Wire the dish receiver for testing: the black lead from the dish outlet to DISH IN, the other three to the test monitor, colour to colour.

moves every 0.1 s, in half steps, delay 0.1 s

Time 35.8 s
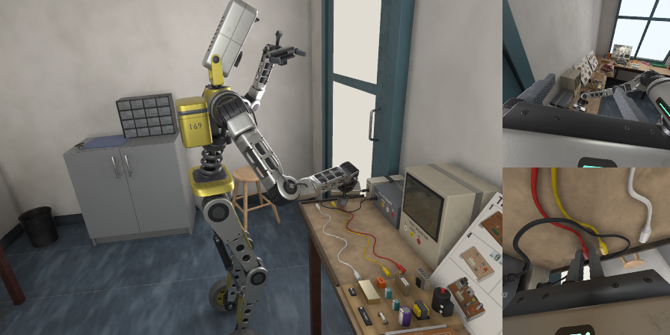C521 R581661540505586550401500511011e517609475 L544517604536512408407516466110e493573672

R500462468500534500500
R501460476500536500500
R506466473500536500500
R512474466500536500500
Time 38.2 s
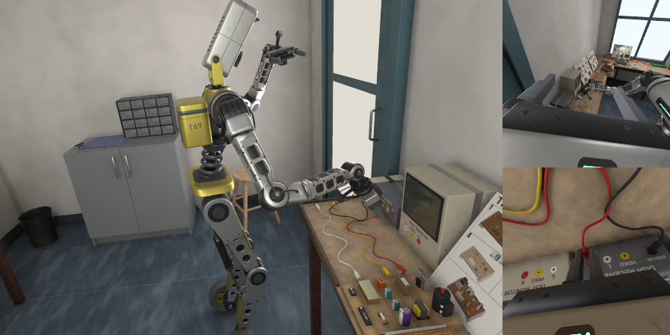C521 R605653497551586504492500600011e509611471 L544517604536512408407516466110e493573672

hold
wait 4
R508498499
R514498500500502498500
R516498502
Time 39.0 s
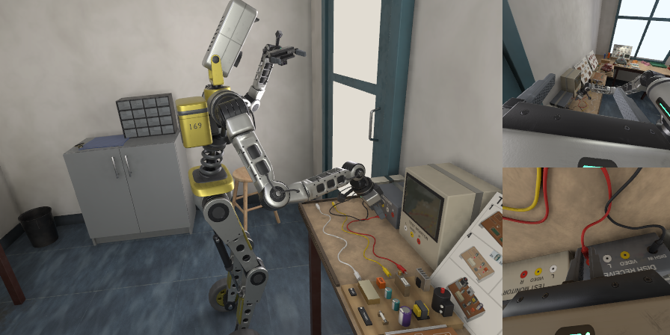C521 R606652496551586504492500600011e510611471 L544517604536512408407516466110e493573672

R516500502
R514500502
R512500502
R510500501
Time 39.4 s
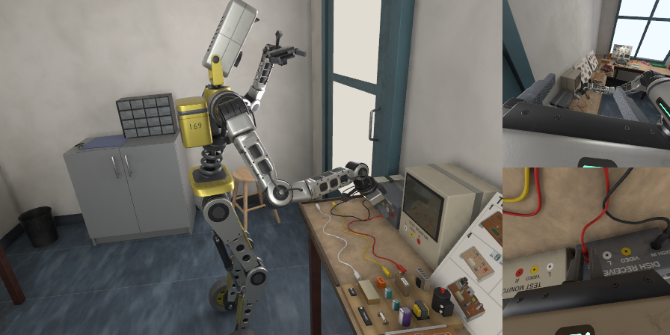C521 R609652497551586504493500600011e512611473 L544517604536512408407516466110e493573672

R510500501
R512500500
R516498500500500498500
R520498501
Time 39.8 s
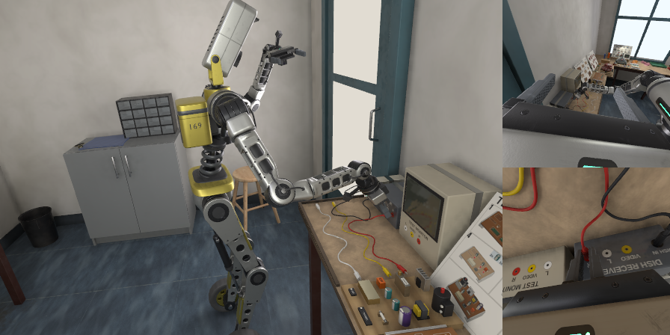C521 R611652497551586504492500600011e514610474 L544517604536512408407516466110e493573672

R526498500
R524496501
hold
R512496498
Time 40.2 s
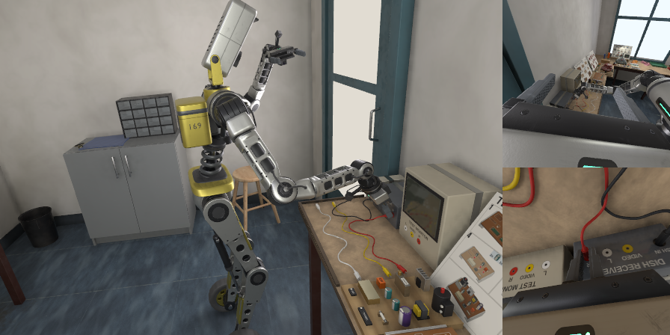C521 R612653497549587504492500600011e516610475 L543517604536512408407516466110e493573672

R504498499
R500498498
R498498498
R496498499
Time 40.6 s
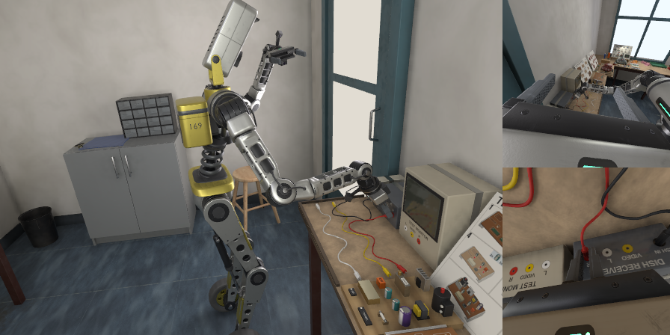C521 R612653497552586504492500600011e515610474 L544517604536512408407516466110e493573672

hold
hold
R496498499498500500517
hold
hold
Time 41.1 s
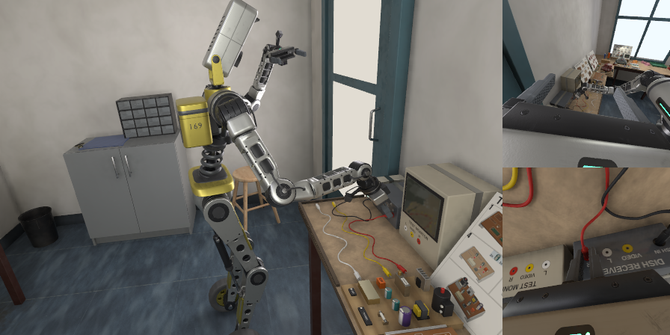C521 R612653497552585504492500600013e515610474 L544517604536512408407516466110e493573672

hold
hold
hold
hold
R490484499500504500500
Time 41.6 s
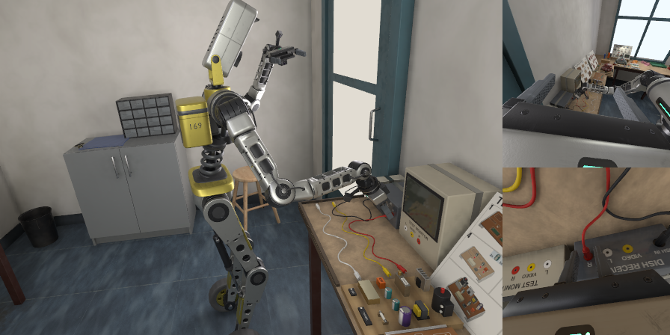C521 R612652497552585503492501600028e514610474 L544517604536512408407516466110e493573672

R479468493500510500500
R470466470500520500500
R464474446500530500500
R467484432502536500500
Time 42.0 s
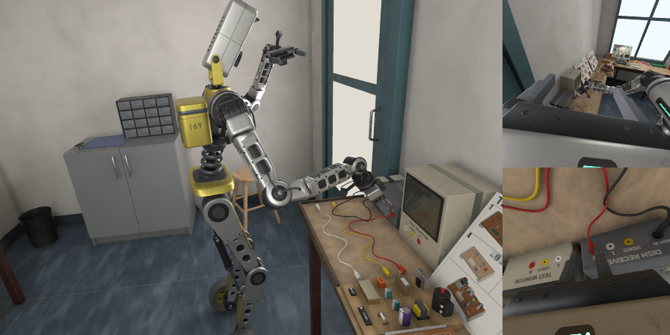C521 R607647493552585498503501600028e511611472 L544517604536512408407516466110e493573672

R468490428502536500500
R470494425500536500500
R472496425498536500500
R476498427498536500500
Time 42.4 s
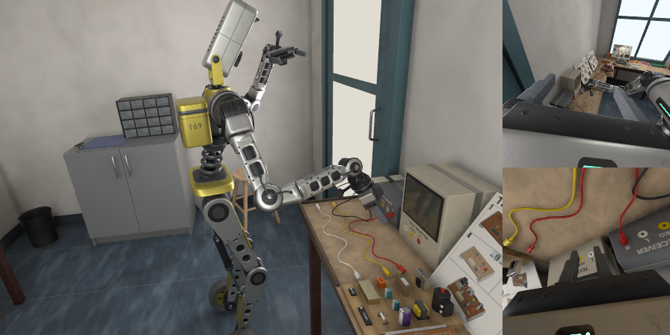C521 R600644477550585485530500596028e504611467 L544517604536512408407516466110e493573672

R480500428500536500500
R488502427500536500500
R494504428500536500500
R499506430500536500500
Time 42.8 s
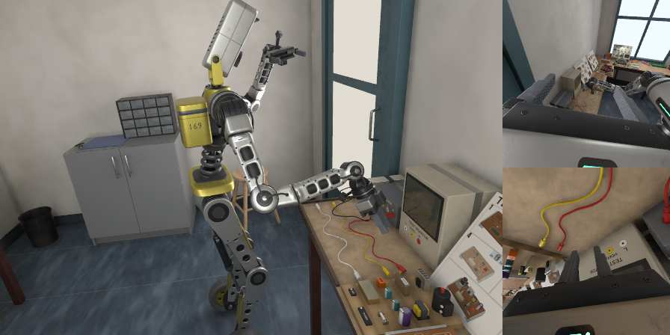C521 R596644461544585472554500584028e502611466 L544517604536512408407516466110e493573672

R499506430498536500500
R497506434498536500500
R500510439500532498500
R502520455500526500500
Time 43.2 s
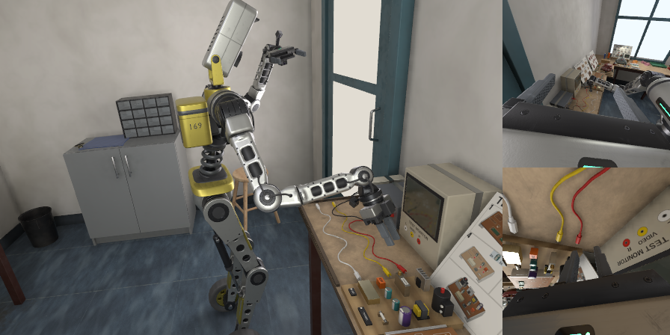C521 R596646447535585461574500567028e505610467 L544517604536512408407516466110e493573672

R504526469500518500500
R502520486500510500500
R501512494
hold
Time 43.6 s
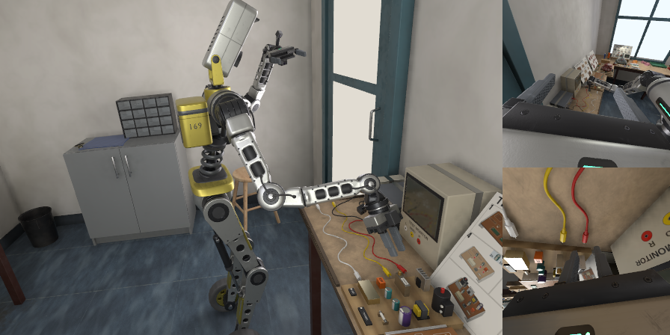C521 R596650441531585457582500558028e508610468 L544517604536512408407516466110e493573672

hold
hold
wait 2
R502512500500502500500
R504526497
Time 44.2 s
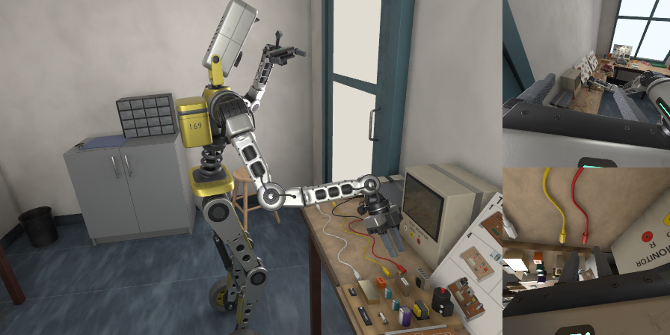C521 R597651441531585457582500558028e508610469 L544517604536512408407516466110e493573672

R506540497500502500500
R507546495498502500500
R507540491500502500500
R507526489500502500500
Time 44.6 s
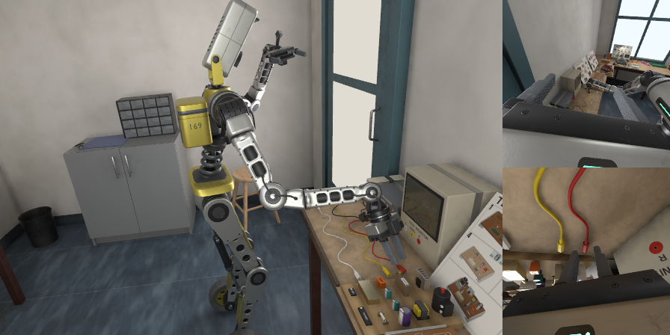C521 R598658440530585456583500556028e510611471 L544517604536512408407516466110e493573672

R505512489
R501506494
hold
hold
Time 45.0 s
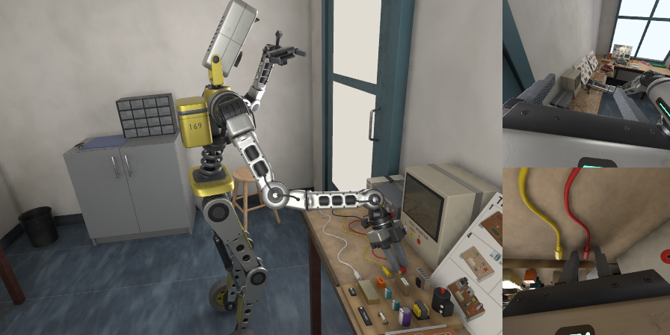C521 R599662438529585456583500556028e511611471 L544517604536512408407516466110e493573672

R500500500
hold
R500500500500500500472
hold
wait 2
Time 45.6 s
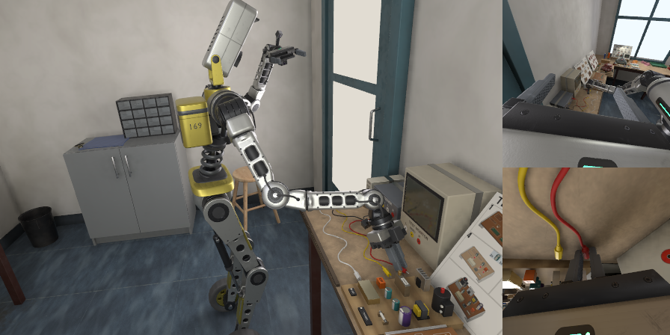C521 R599662438529585456583500556012e511611471 L544517604536512408407516466110e493573672

hold
hold
R491496511500496500500
R483488524500490500500
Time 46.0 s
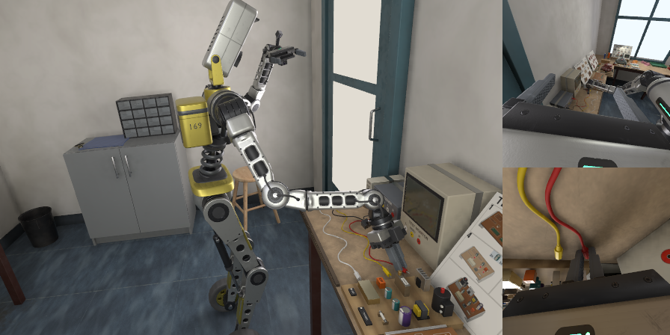C521 R598662438529585456583500556011e511611471 L544517604536512408407516466110e493573672

R480472533500480500500
R478458533500472500500
R484452528500466500500
R491454523500464500500
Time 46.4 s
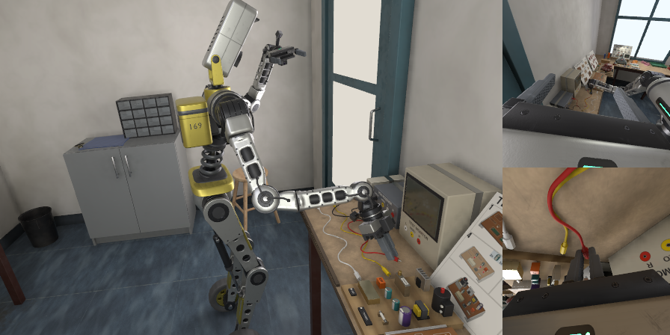C521 R594655445536585461572500569011e503612469 L544517604536512408407516466110e493573672

R505468520500462500500
R515484518500462500500
R518492516500462500500
R520492515500462500500
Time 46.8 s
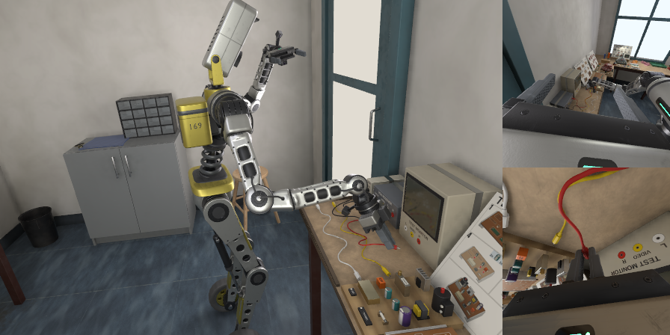C521 R595650449546585473551500586011e498610463 L544517604536512408407516466110e493573672

R518496516502462500500
R518502516502462500500
R518506514500462500500
R520508515500462500500
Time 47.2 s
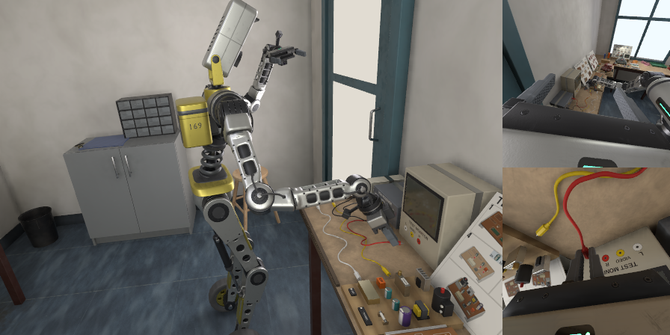C521 R599649453551585487524500597011e499606458 L544517604536512408407516466110e493573672

R522510513500462500500
R524512511500466500500
R527510506500474500500
R529510504500482500500
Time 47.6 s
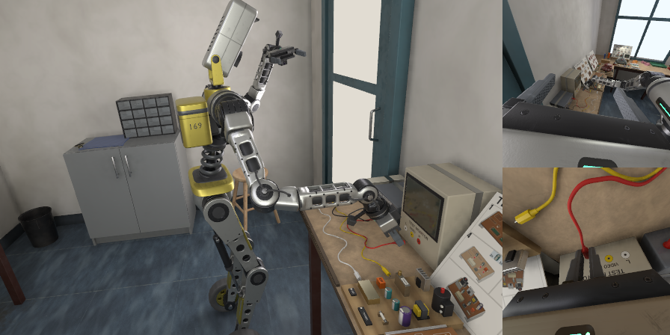C521 R604652455553585501498500600011e502603456 L544517604536512408407516466110e493573672

R522506501
R512502500500496500500
hold
hold
